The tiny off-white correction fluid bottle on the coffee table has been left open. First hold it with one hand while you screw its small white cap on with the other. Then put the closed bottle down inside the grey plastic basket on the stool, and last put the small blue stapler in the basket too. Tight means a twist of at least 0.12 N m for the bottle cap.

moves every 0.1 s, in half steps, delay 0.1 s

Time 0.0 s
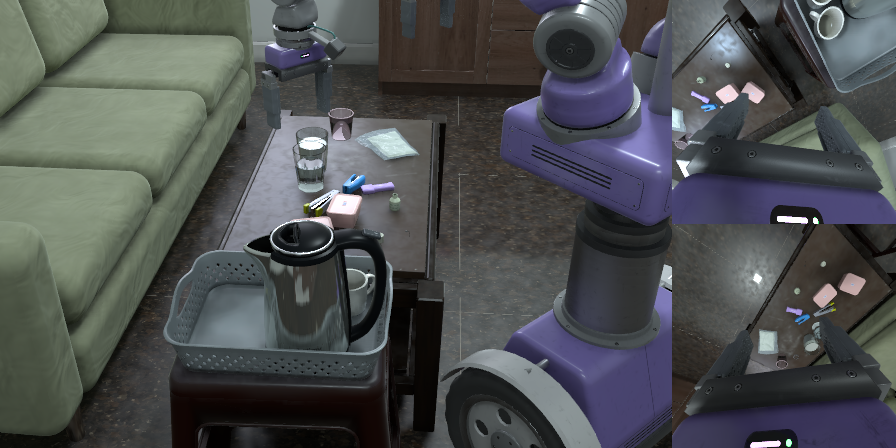C531 R544626643500600500421500438094e607534618 L482637562500600500421500438094e531530534

hold
R500506500 L500506500
R500518500e500518500 L500518500e500518500
R500536500e500536500 L500534500e500536500
R500548500e498544500 L500546500e498544500
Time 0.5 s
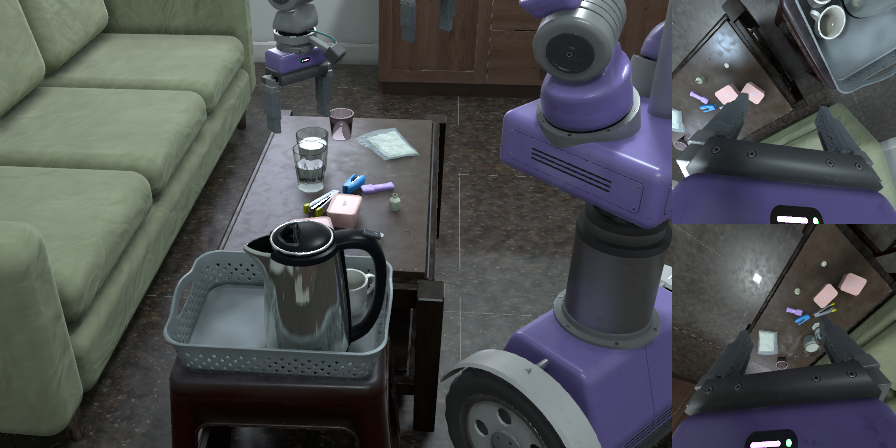C531 R544631643500600500421500438094e606538618 L482642562500600500421500438094e531534534

R500546500e498542500 L500546500e498542502
R500544500e500542500 L500546500e498542502
R500540500e500542500 L500542500e500542500
R500538500e502540500 L500538500e502540498
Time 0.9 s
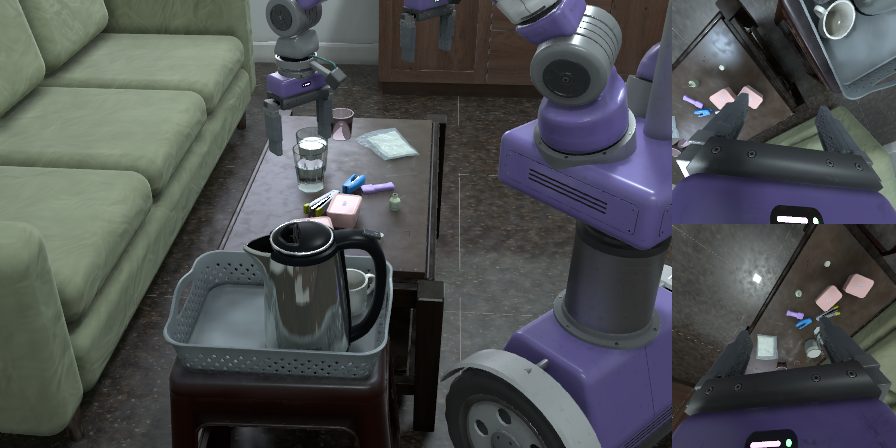C531 R544641643500600500421500438094e606548619 L482652562500600500421500438094e531544535

R500530500e504536500 L500530500e504536498
R500516500e504522498 L500516500e506522498
hold
L500498500
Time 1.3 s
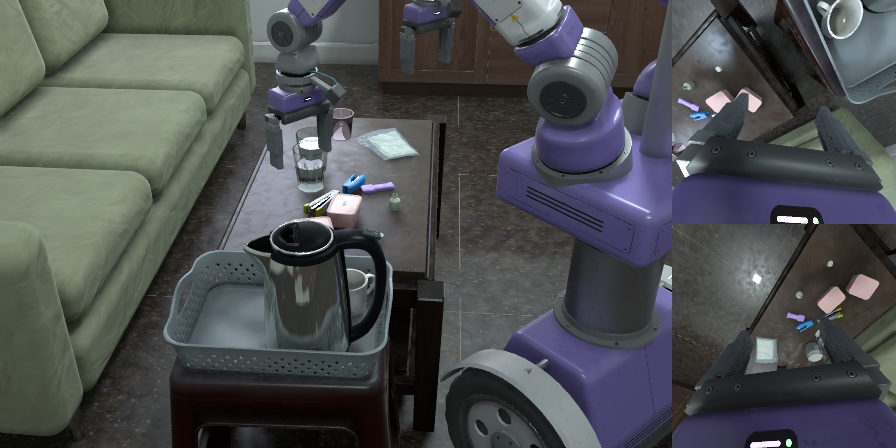C531 R544645643500600500421500438094e607553618 L482656562500600500421500438094e532549534

hold
R500502500
hold
R504508498492506503500 L509506513500490500500
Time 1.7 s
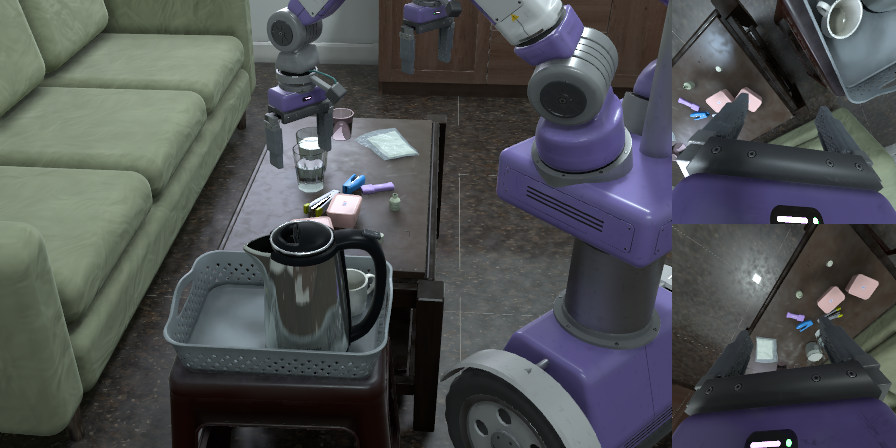C531 R544645643500600500421500438094e607553618 L482656562500600500421500438094e532549534

R506518496484514505500 L519514531500478500500
R510532495473526510500 L533522556500462500500
R513542491463534515497 L544530575500448500500
R515548491457540517500 L553536586500440500500
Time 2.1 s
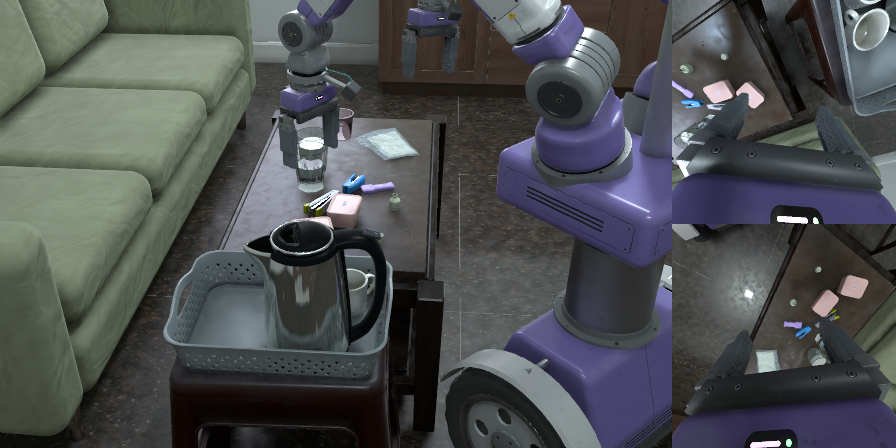C531 R546652641491598481412483455094e610556626 L489661574500600500441500419094e532550542

R513548491455542518495 L555538590500436500496
R513546491455542518500 L556540592500434500500
R513546493453542518500 L556542592500434500489
R514546495453540518500 L555546590500436500500
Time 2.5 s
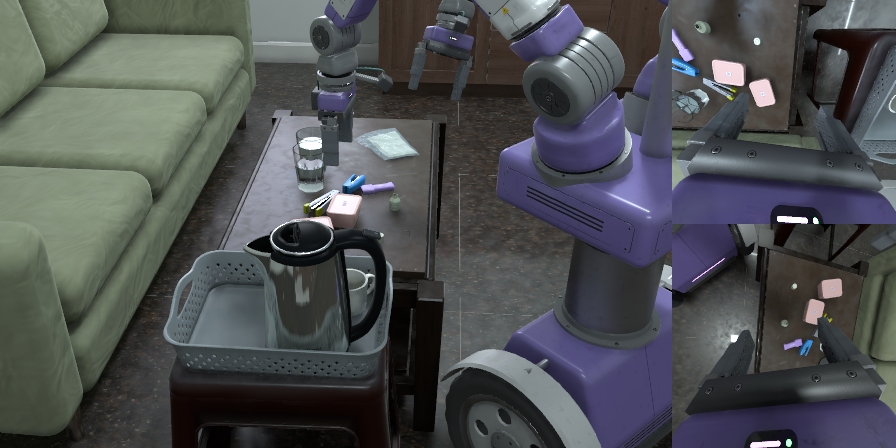C531 R549662639468584456408462495089e620564642 L501670594500600500487500401094e535554560

R514544495455540518497 L553550588500436500478
R514544495455542518500 L553554586502438500500
R514544497455542518500 L551558584502440500487
R514544499455542518500 L551560582500440500500
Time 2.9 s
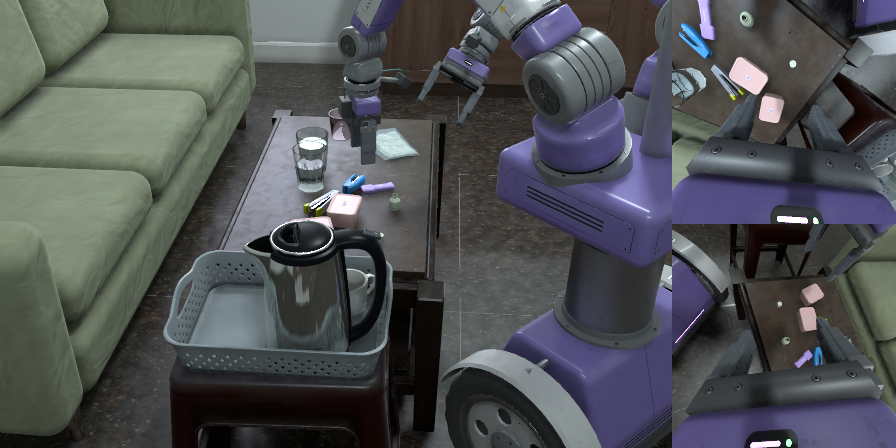C531 R552672638442560445419456538086e634581657 L513682613500600500534500406059e542563580

R514542501455542520497 L549562582500442500486
R514542503453542520500 L551564582500442500500
R514544505453542518500 L548564578500442502491
R516544505455542518500 L544568571502450502500
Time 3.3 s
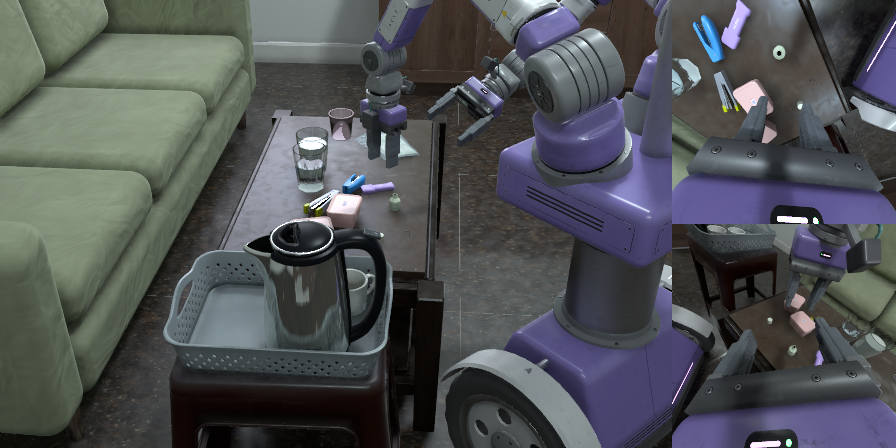C531 R555682639418531452443467575083e652606664 L524696631500600499572499431037e553578597

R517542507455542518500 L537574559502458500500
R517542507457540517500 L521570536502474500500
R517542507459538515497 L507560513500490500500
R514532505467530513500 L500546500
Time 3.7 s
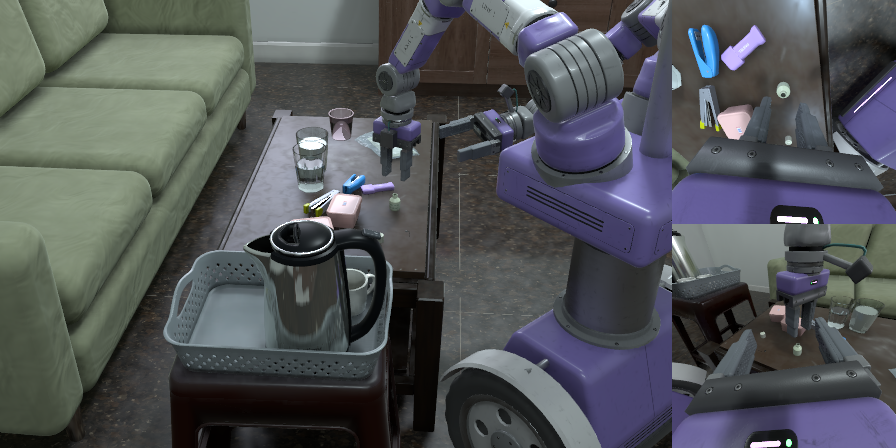C531 R559691640404507474473490596083e667633659 L530711640500600499585500447037e557593604

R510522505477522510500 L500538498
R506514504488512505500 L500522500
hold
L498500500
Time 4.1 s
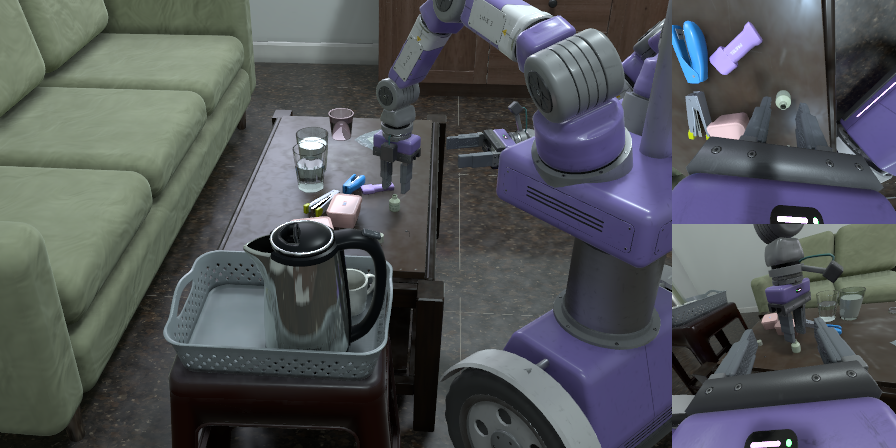C531 R560694641401500484484500599080e671642655 L530716640500600500585500447037e557598604

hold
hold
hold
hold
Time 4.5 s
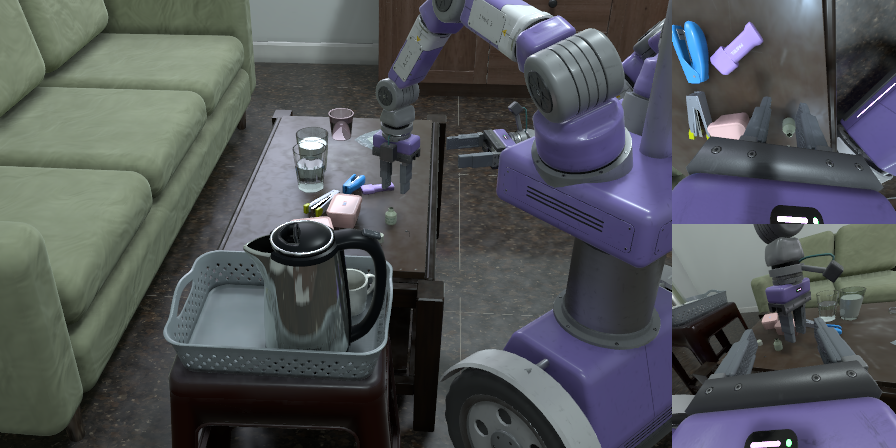C531 R560694641401500483483500599080e671641655 L529716640500600500585500447037e557598604

hold
L497492482
L493486462
L488492453
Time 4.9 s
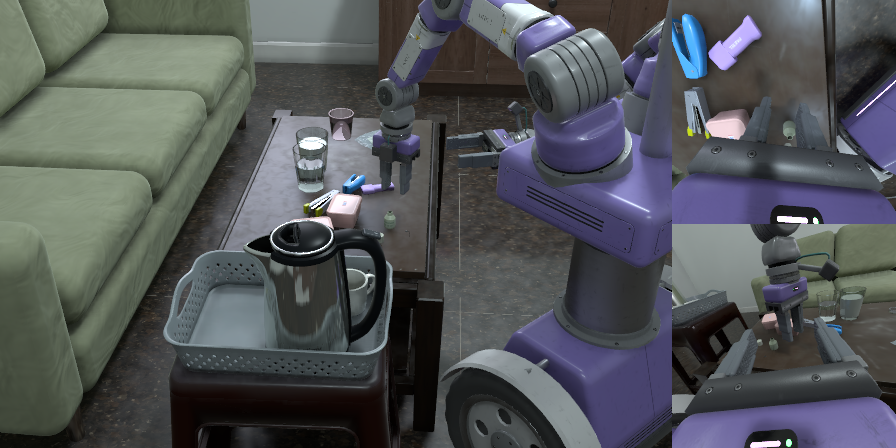C531 R560694641401500483483500599080e671641655 L529715636500600500585500447037e555594603

L488504447
L490514453
L493518464
L497512482
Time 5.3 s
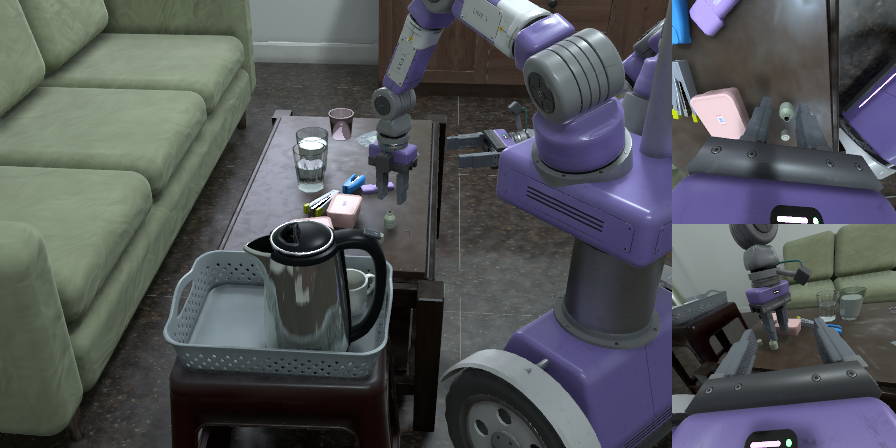C531 R560694641401500483483499599080e671641655 L526717626500600500585500447037e550592600

hold
L500500498
hold
hold
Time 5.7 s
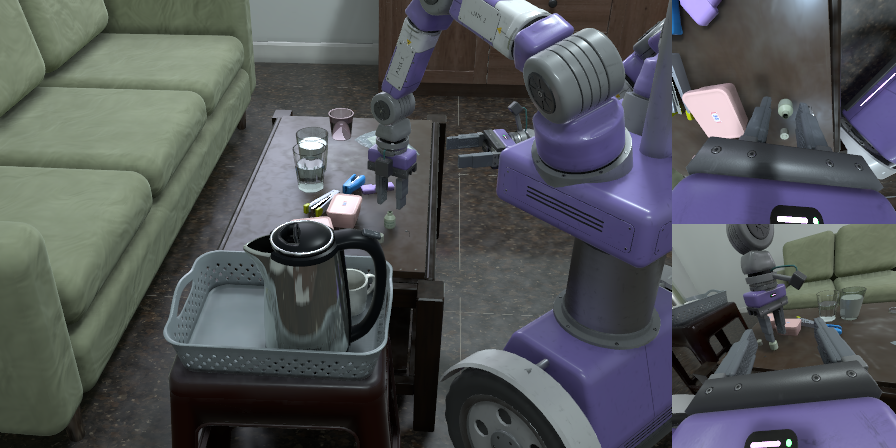C531 R560694641401500483483499599080e671641655 L526718625500600500585500447037e550593600

hold
L497502490
L496506478
L496512478
L497516482
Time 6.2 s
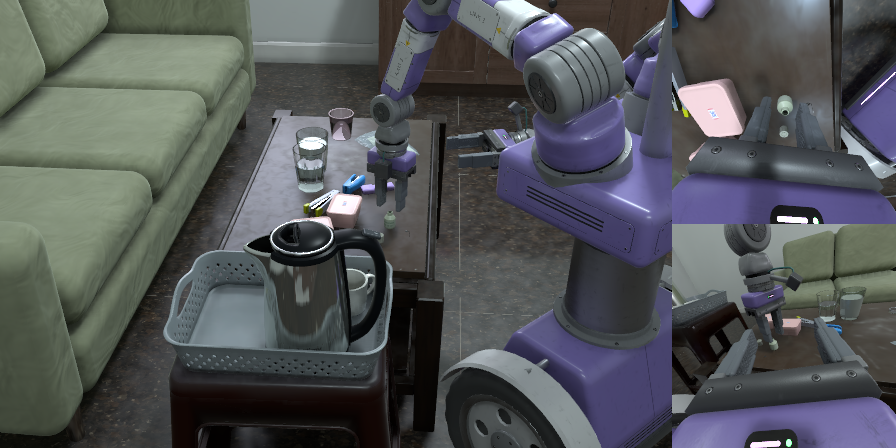C531 R560694641401500483483500599080e671641655 L526719622500600500585500447037e548593599

L497516488
L498512498
L500506502
hold
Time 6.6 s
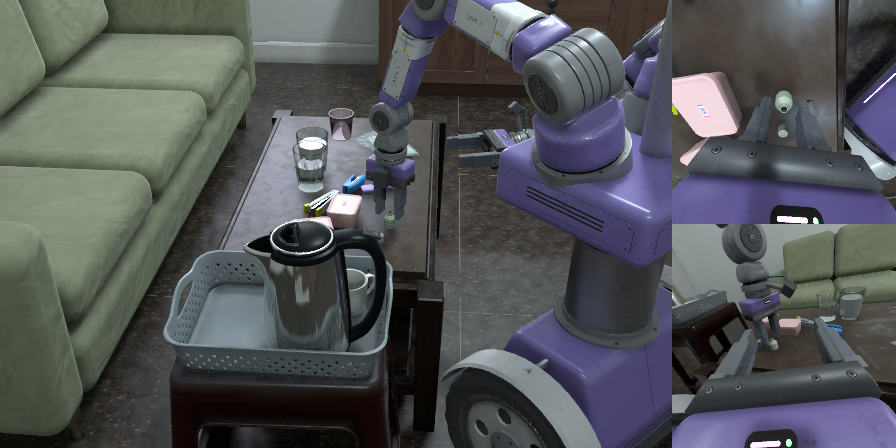C531 R560694641401500483483500599080e671641655 L525722620500600500585500447037e547595599

L502502498500500500471
hold
L500500500
hold
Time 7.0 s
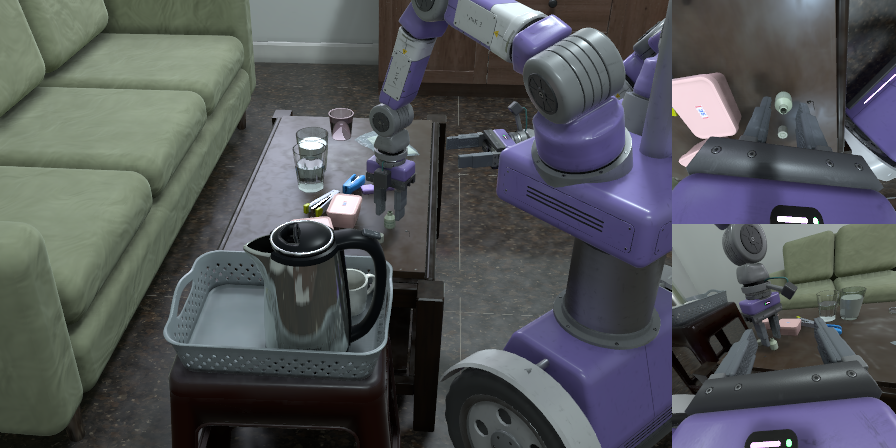C531 R560694641401500483483500599080e671641655 L525722620500600500585500447027e547595599

hold
hold
hold
L500500500500500500496
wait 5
R486500497498500500495 L500480500500496500500
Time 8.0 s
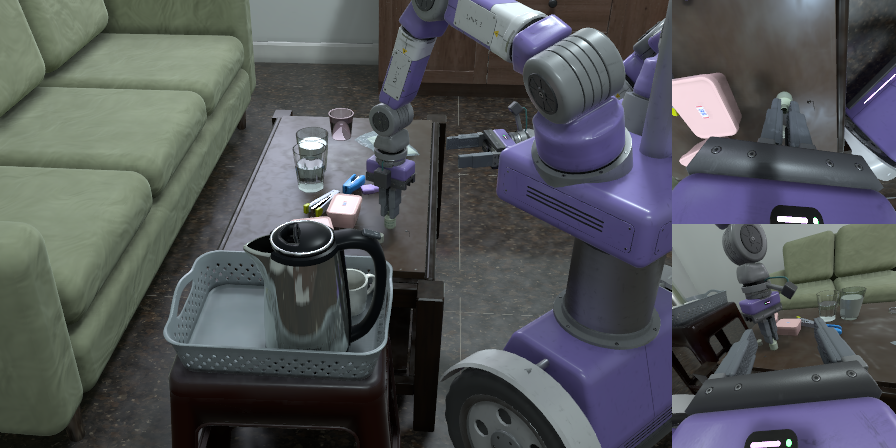C531 R560694641401500483483500599080e671641655 L525722620500600500585500447011e547595599

R471500494498500500484 L500456500500492500500
R457500493 L500432502500488500500
R445500492500500500472 L500418504500486500500
R437500489 L507416515500482500500
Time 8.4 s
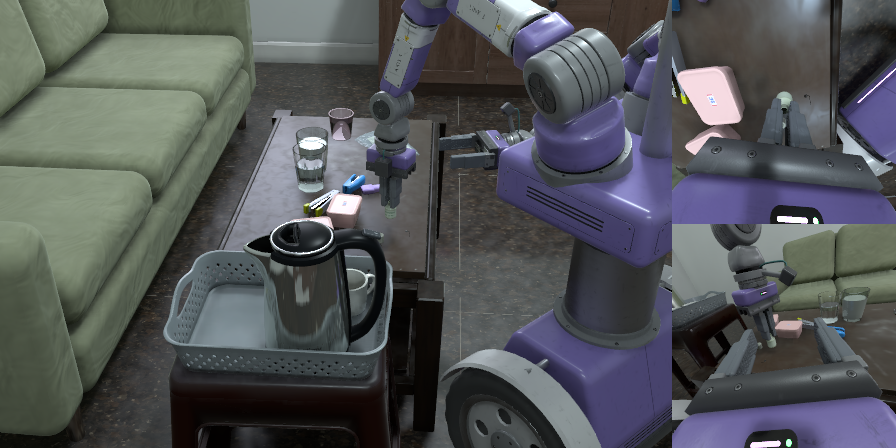C531 R553694640401500483483500599073e665644655 L525710621500600500588500453011e550582597

R439500489502500500482 L514420529500478500500
R447500492 L524432550500474500500e549462506
R455500494 L529446564500472500500
R461500493 L527462556498478500500
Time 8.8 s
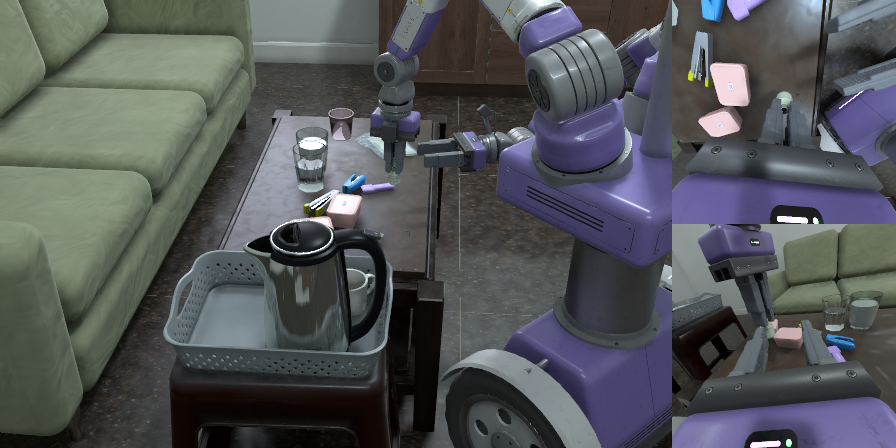C531 R540694638401500483483500599048e655648654 L529694629500600500595500470011e560573598

R467500495 L521474540500486500500
R467500495 L510488521500492500500
R467500495500502498497
R471502494500502498497
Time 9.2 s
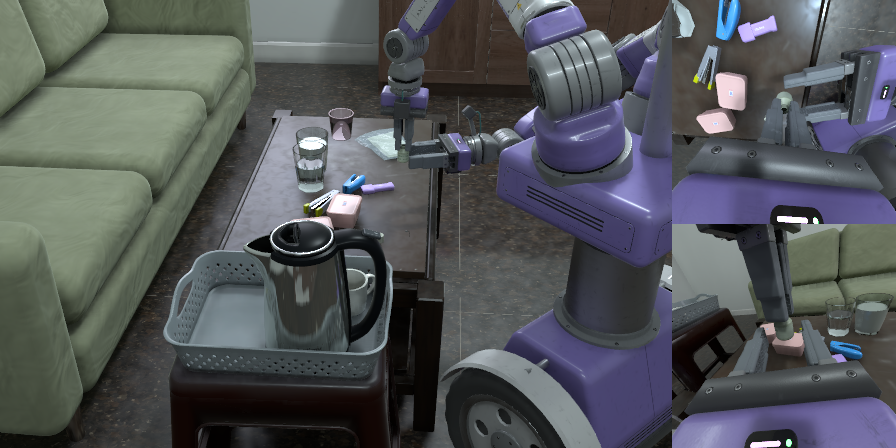C531 R532694636401500483483500599048e649650652 L533689636500600500598500480011e565574600

R478500496500500500500
R488500499
R496500498 L500500500
hold
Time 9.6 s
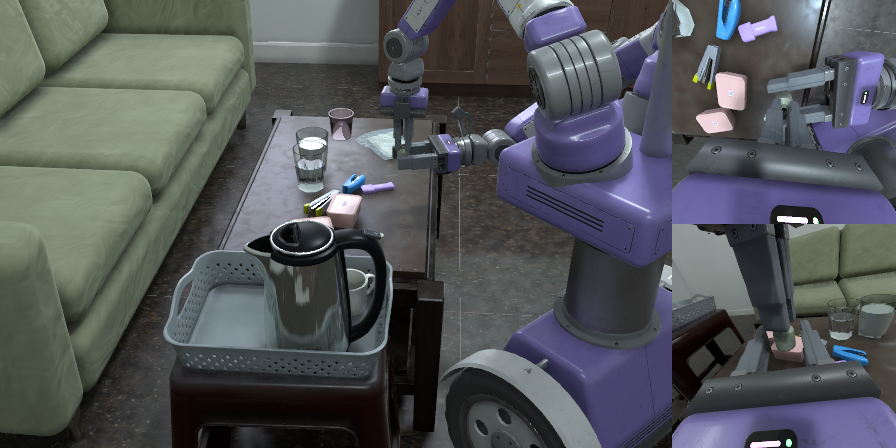C531 R528694636401500483483500599045e647650652 L533689636500600500598500479011e565574600

hold
hold
R500500502500500500473
hold
hold
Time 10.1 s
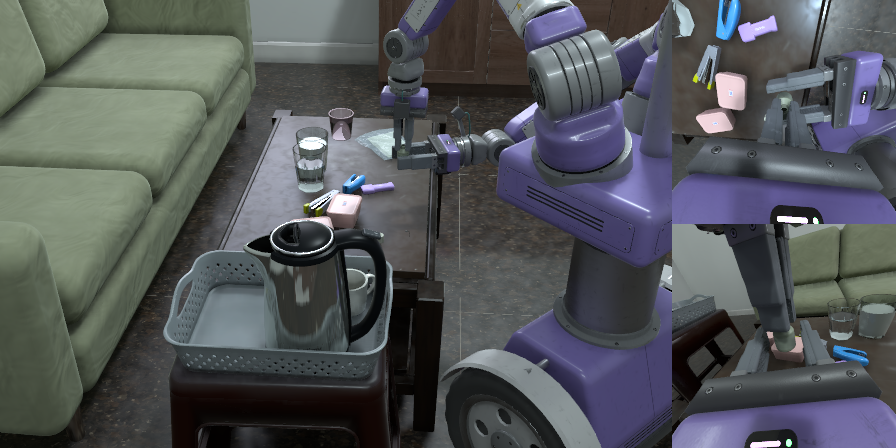C531 R528694636401500484484500599045e647650652 L533689636500600500598500479011e565574600

hold
hold
hold
hold
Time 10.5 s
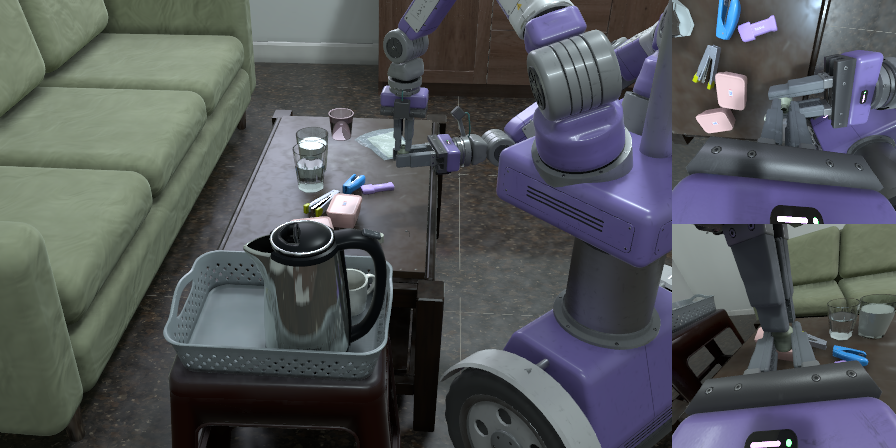C531 R528694636401500484484500599023e647650652 L533689636500600500598500479011e565574600

hold
R500500500500500500492
hold
hold
L500500500500500500525
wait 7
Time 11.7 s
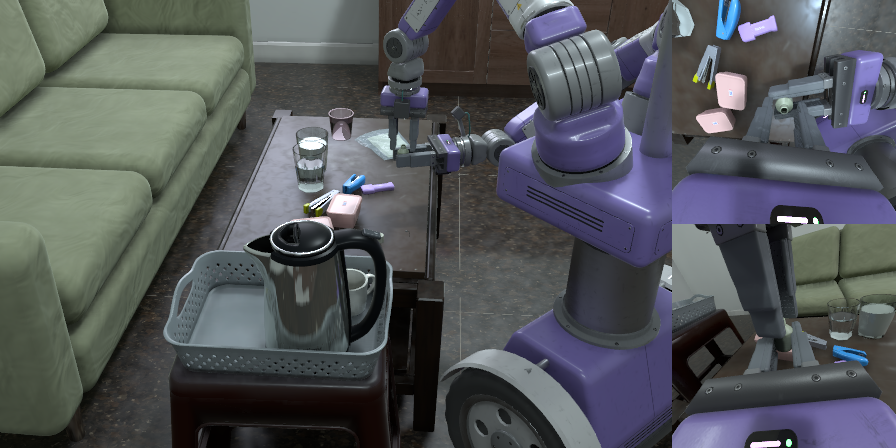C531 R528694636401500484484500599023e647650652 L533689636500600500598500479036e565574600

L498490496
L495474490
L485472467500496500500
L473488436500490500500
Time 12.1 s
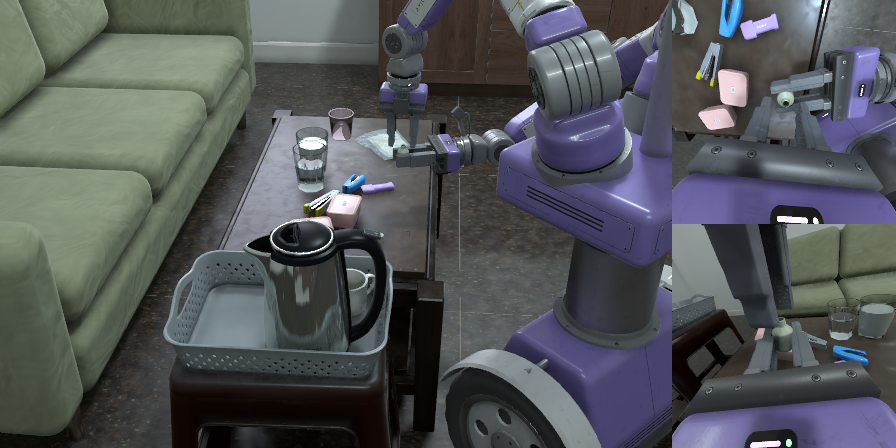C531 R528694636401500484484500599023e647650652 L531685633500600500598500480036e564569597

L463516419500488500500
L464544421500488500500
L468566428500488500500
L470576432500488500500
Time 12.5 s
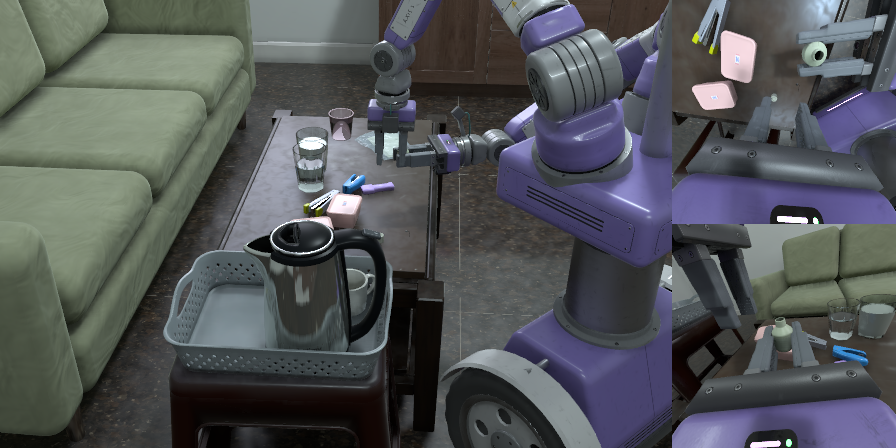C531 R528694636401500484484500599023e647650652 L523693616500600500599500490036e553570593

L475582442500490500500
L480590455500492500500
L488588473500494500500
L495576488
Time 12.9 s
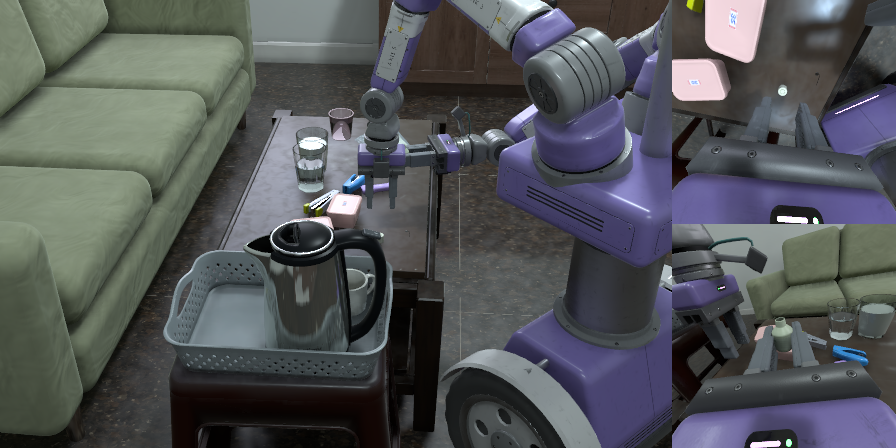C531 R528694636401500484484500599023e647650652 L519713606500600500600500496036e541584592

L500560500
L500546502
L500530500
L500512500
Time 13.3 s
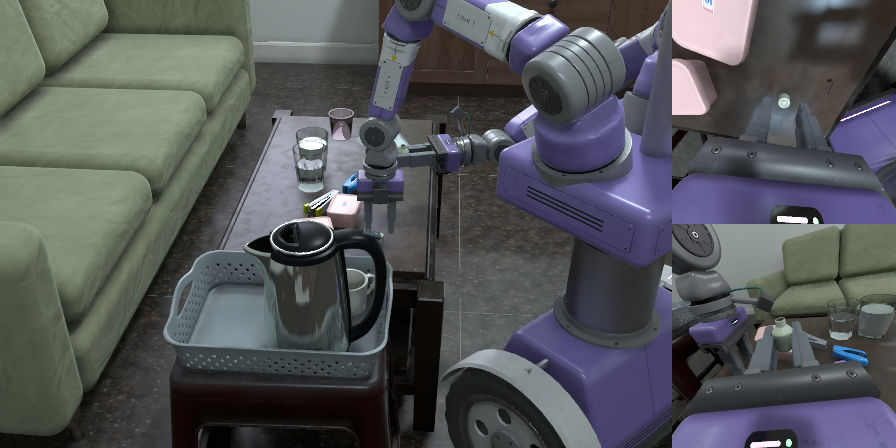C531 R528694636401500484484500599023e647650652 L519723605500600500600500496036e539593593

hold
hold
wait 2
L500512502
L500524502
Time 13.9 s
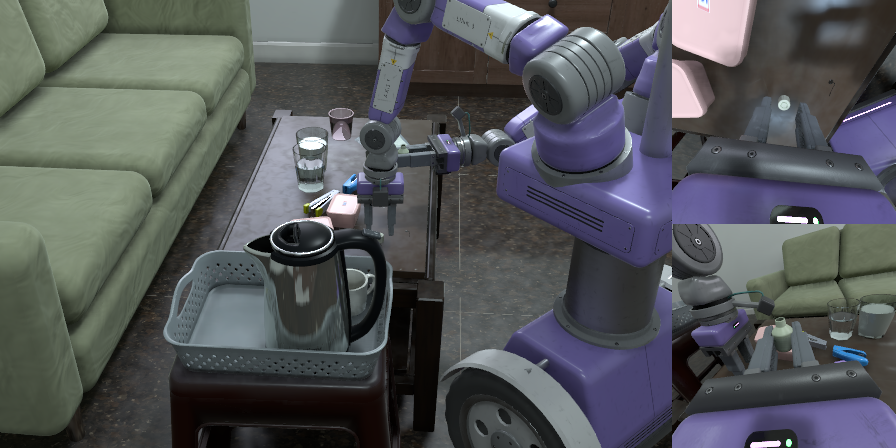C531 R528694636401500484484500599023e647650652 L519724606500600500600500496036e539594593

L500524502
L500516502
L500508500
hold
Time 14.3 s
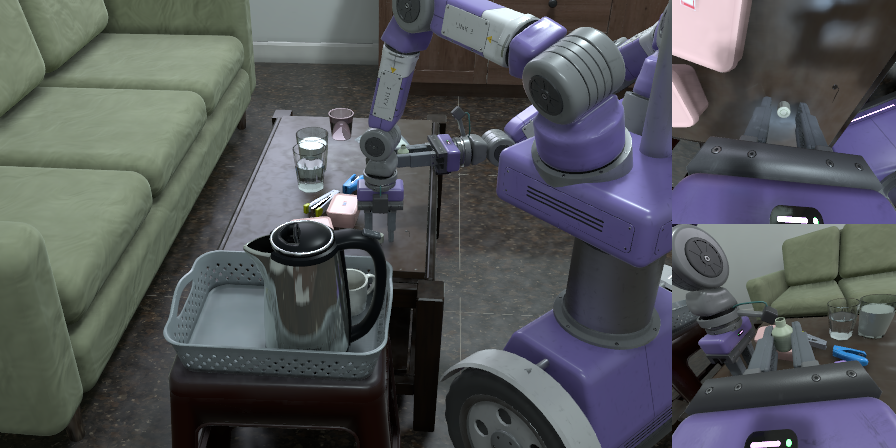C531 R528694636401500484484500599023e647650652 L519728606500600500600500497036e538598594

hold
L500500500500500500476
hold
hold
hold
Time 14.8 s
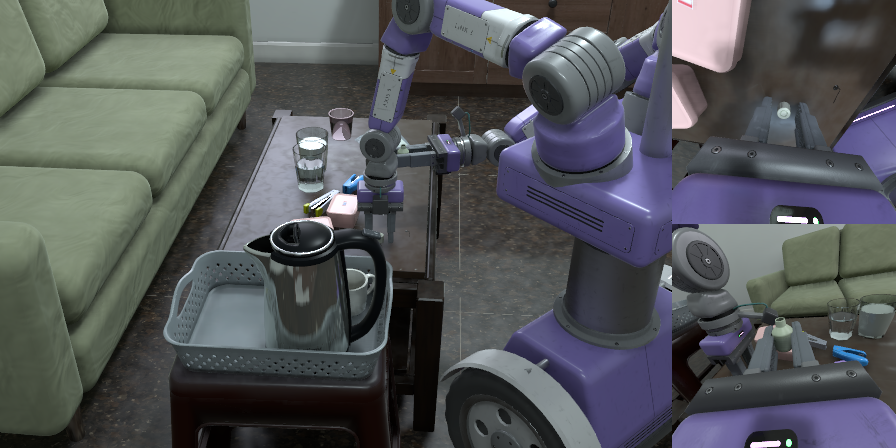C531 R528694636401500484484500599023e647650652 L519729606500600500600500497021e538598594

hold
hold
L500500500500500500493
L500500500500500500504
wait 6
L500480500
L500456500500502500500
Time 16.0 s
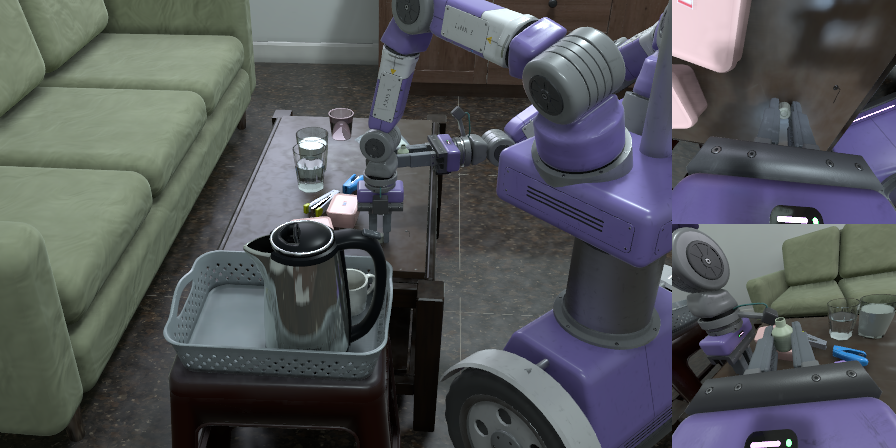C531 R528694636401500484484500599023e647650652 L519727606500600500600500497017e538597593

L500430500500504500500
L500412502500506500500
L502404506500506500500
L507406511498506500500
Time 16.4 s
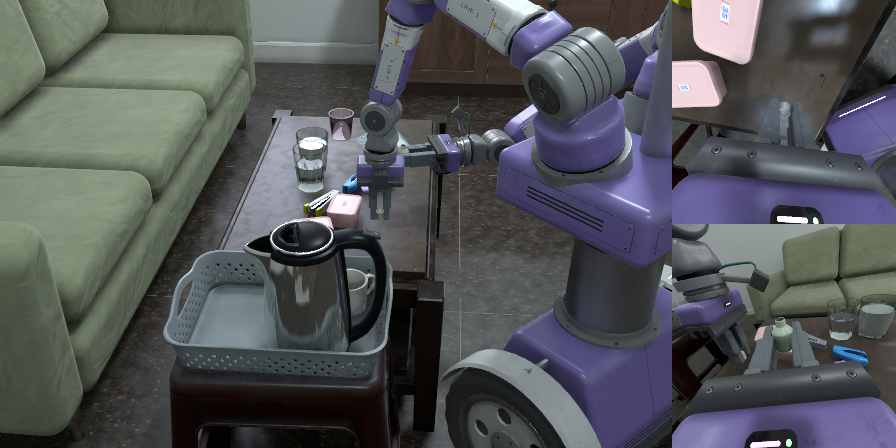C531 R528694636401500484484500599023e647650652 L519709606500600501600500493017e543580591

L512412525498508498500e544432494
L517418541500508498500e546444496
L524428554500510500500e555456506
L529438564500512500500e557470511
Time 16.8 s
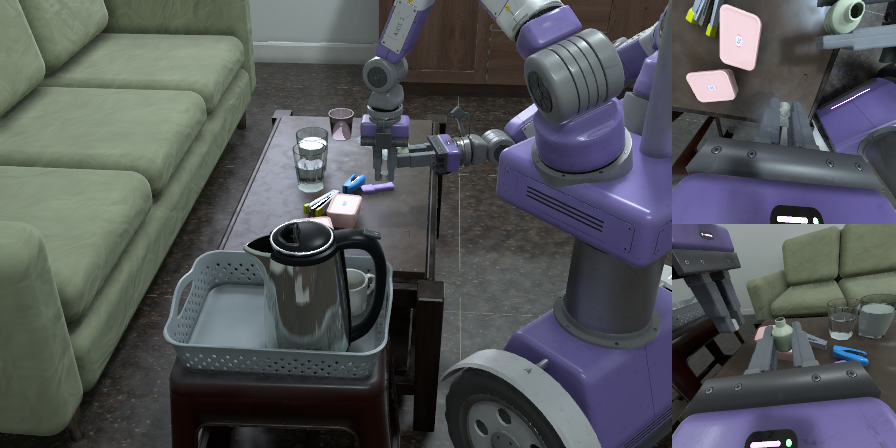C531 R528694636401500484484500599023e647650652 L523690615500600500599500486017e553567591

L532452570500510500500e551486516
L532466572500506500500e544500519
L532484572500506500500
L529498564
